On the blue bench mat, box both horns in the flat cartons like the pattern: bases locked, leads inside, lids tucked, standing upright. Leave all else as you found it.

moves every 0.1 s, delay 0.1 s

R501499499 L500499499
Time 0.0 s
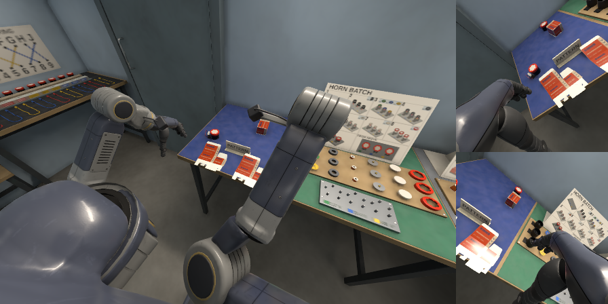C546 R544582327500600500543500590096t515488623i521606624m504606625r487607622l472604602e498582260 L452595355500600500457500410096t515512623i521394624m504394625r487393622l472396602e401597291 E526545

B496503500
R500500498 B485509501
R498499497 L499499497 B472517501
B462524501
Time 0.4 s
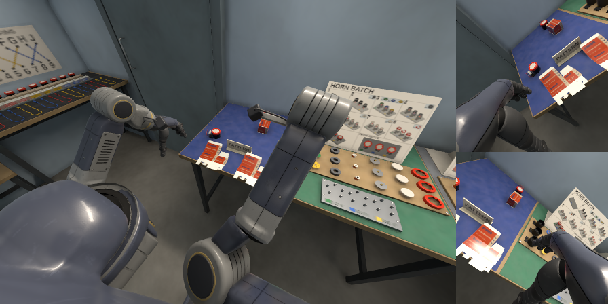C546 R544583327500600499543501590096t515488623i521606624m504606625r487607622l472604602e496582259 L451595355500600499457499410096t515512623i521394624m504394625r487393622l472396602e400597290 E525545

B457527502
B459525502
B468520501
B481512501
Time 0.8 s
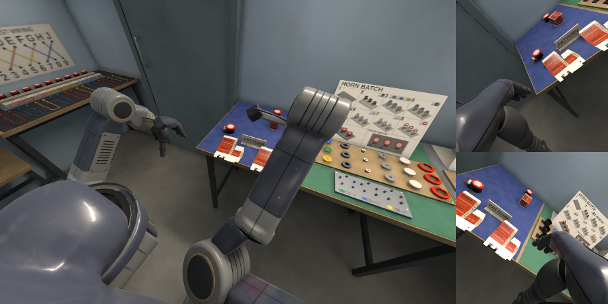C545 R545582327501600500543500590096t515488623i521606624m504606625r487607622l472604602e501582262 L452595355501600500457500410096t515512623i521394624m504394625r487393622l472396602e405597293 E526545

hold
hold
hold
hold
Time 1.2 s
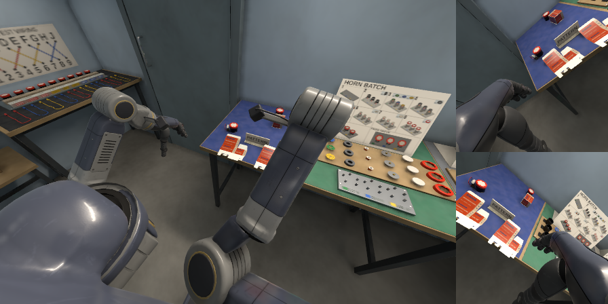C546 R545582327500600500543500590096t515488623i521606624m504606625r487607622l472604602e497582260 L452595355500600500457500410096t515512623i521394624m504394625r487393622l472396602e401597291 E526545

hold
hold
hold
hold
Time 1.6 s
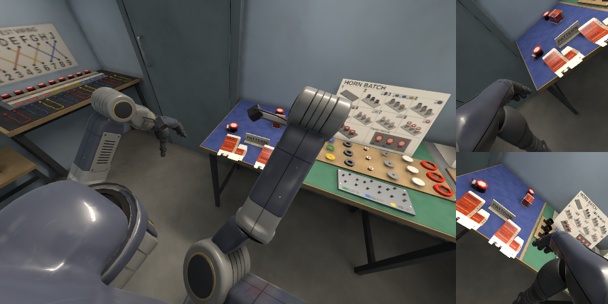C546 R544582327500600500543500590096t515488623i521606624m504606625r487607622l472604602e498582260 L452595355500600500457500410096t515512623i521394624m504394625r487393622l472396602e402597291 E526545

hold
hold
E494500
E474501
E444501
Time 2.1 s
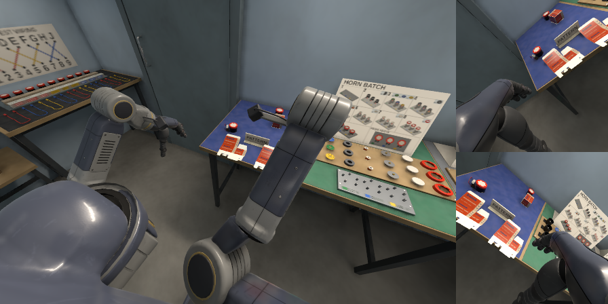C546 R544582327500600500543500590096t515488623i521606624m504606625r487607622l472604602e498582260 L451595355500600500457500410096t515512623i521394624m504394625r487393622l472396602e401597291 E525545

E420502
E413502
E428501
hold
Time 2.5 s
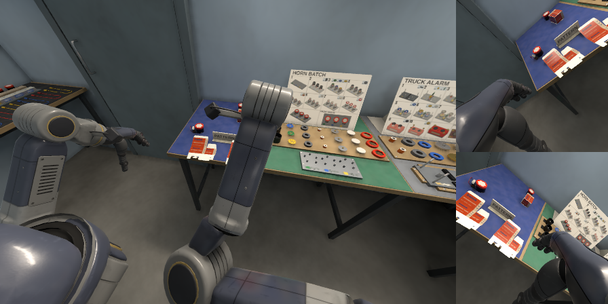C546 R514582335500600500515500599096t515488623i521606624m504606625r487607622l472604602e489582258 L417595335500600500485500401096t515512623i521394624m504394625r487393622l472396602e388597260 E509546

hold
hold
hold
hold
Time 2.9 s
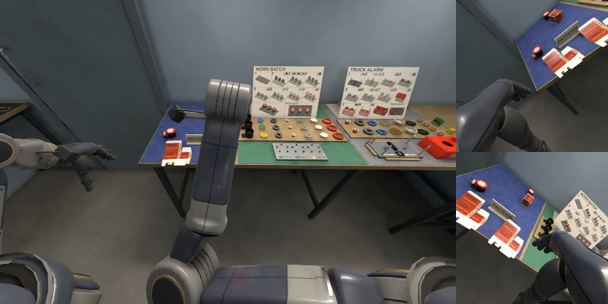C546 R498582336500600500500500600096t515488623i521606624m504606625r487607622l472604602e485582256 L403595321500600500500500400096t515512623i521394624m504394625r487393622l472396602e384597242 E500546

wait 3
Li499500500m500513500r500505501
Li497500500m500539491r500528499l501515506
Li495500500m501557468r501560478l505546502
Li495500500m502547453r502559452l507563478
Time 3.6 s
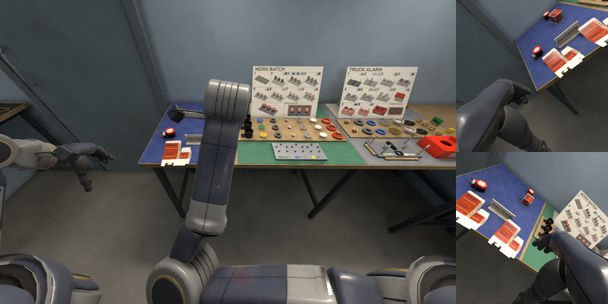C546 R498582336500600500500500600096t515488623i521606624m504606625r487607622l472604602e485582256 L402595321500600500500500400095t515512623i520394624m504410625r487402623l472398604e384597242 E500546

Lm502524459r503535447l506548454
Lr502509466l503520458
Ll500501479
Ll500498494
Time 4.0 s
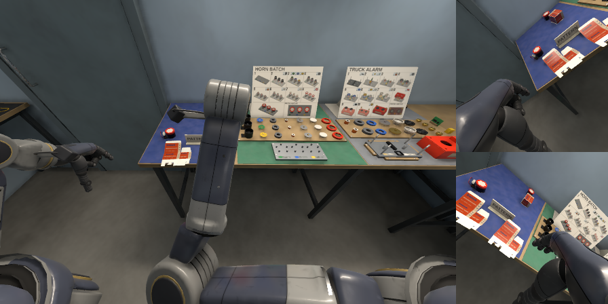C546 R498582336500600500500500600096t515488623i521606624m504606625r487607622l472604602e485582256 L402595321500600500500500400072t515512623i515395624m506456576r490460569l478462567e384597242 E500546

Lr500500499l500499497
Ri499500500m500490500r500497501 Ll501500497
Ri497500500m500466493r500476499l501488505
Ri495500500m501445471r501442481l505457504
Ri495500500m502450457r502440455l507437481
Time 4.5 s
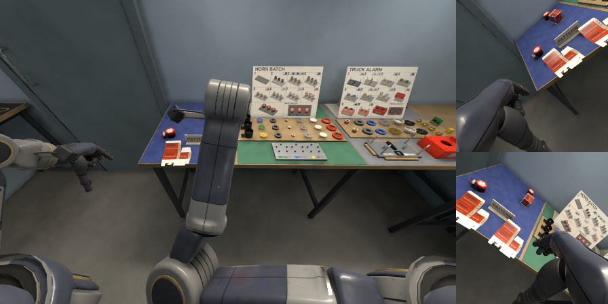C546 R498582336500600500500500600091t515488623i519606624m504583622r487591622l473597606e485582256 L402595321500600500500500400072t515512623i515395624m506457574r490460567l479461560e384597242 E500546

Rm502472461r502461450l505449456
Rm501492479l503477457
Rm501497492r501499488
Rm500500495l500501492
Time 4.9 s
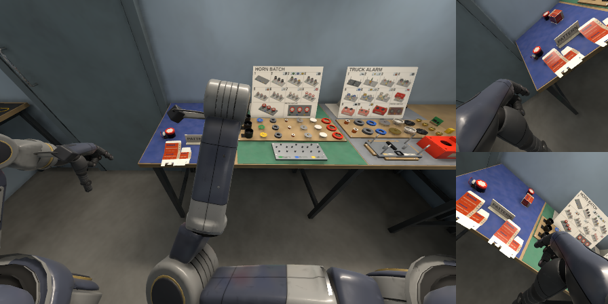C546 R498582336500600500500500600072t515488623i515605624m506544579r489540571l478538565e485582256 L402595321500600500500500400072t515512623i515395624m506457574r490460566l479461560e384597242 E500546

Rm500500496r501500498l500501497
Rr500500498l500501497
Rr500500496
hold
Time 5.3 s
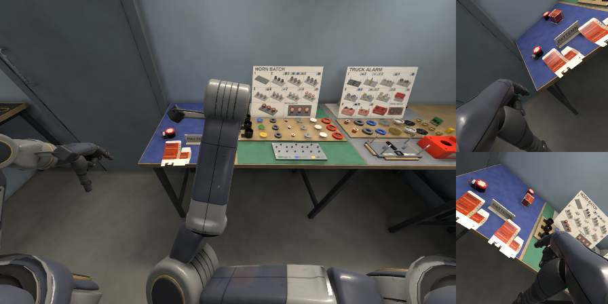C546 R498582336500600500500500600072t515488623i515605624m506544575r490540569l478539561e485582256 L402595321500600500500500400072t515512623i515395624m506457574r490460566l479461560e384597242 E500546

hold
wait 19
R502499500
R503497501501501500500
R505494503503503499500e503504506
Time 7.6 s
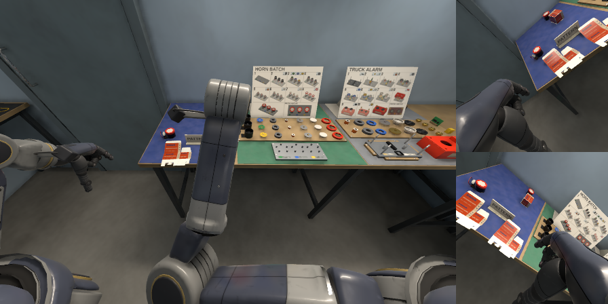C546 R498582336500600500500500600072t515488623i515605624m506544575r490540566l478540560e485582256 L403595321500600500500500400072t515512623i515395624m506457574r490460566l479461560e384597242 E500546

R507491506505505498500e505508509
R509489508506506497500e506509512
R511487509507507497500e507509514
R512485510508508496500e509511516
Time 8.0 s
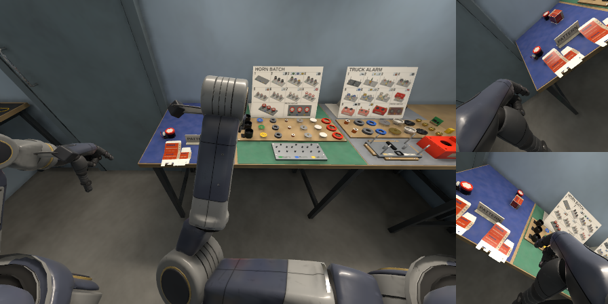C546 R501578340504600507508492599072t515488623i515605624m506544575r490540566l478540560e486584259 L402595321500600500500500400072t515512623i515395624m506457574r490460566l479461560e384597242 E500546

R512483511509509495500e512513519
R513482511511510495500e515516521
R513482511512510494500e516516521
R512484511512510493500e519516522
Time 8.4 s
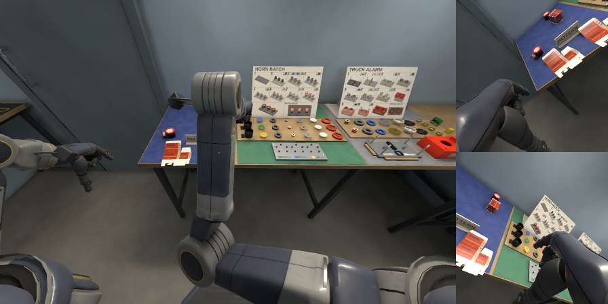C546 R507570346514597521521476595072t515488623i515605624m506544575r490540566l478540560e492590268 L402595321500600500500500400072t515512623i515395624m506457574r490460566l479461560e384597242 E500546

R511485510513511493500e522517522
R509487509514511493500e525518522
R508491509514510492500e527518521
R506495508513509491500e529518519
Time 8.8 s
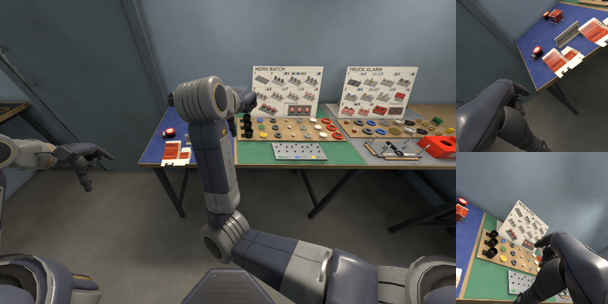C546 R512564351529588536532455583072t515488623i515605624m506544575r490540566l478540560e501598277 L402595321500600500500500400072t515512623i515395624m506457574r490460566l479461560e384597242 E500546

R504499507513508490500e532518518
R503505507513507489500e534518516
R502510507513506489500e534518512
R501516506512505490500e535516510
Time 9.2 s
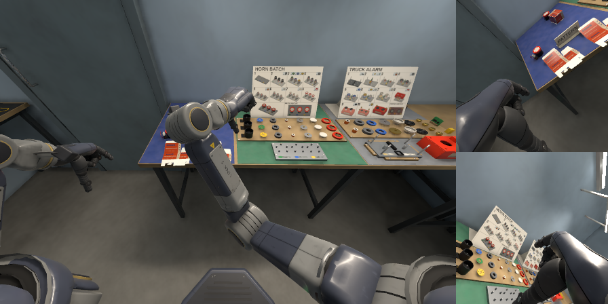C546 R513563355546576547533437570072t515488623i515605624m506544575r490540566l478540560e515606285 L402595321500600500500500400072t515512623i515395624m506457574r490460566l479461560e384597242 E500546

R501521505511504490500e535515508
R501526504509503490500e534515504
R501531503508501490500e533514501
R502535502507500491500e533513499
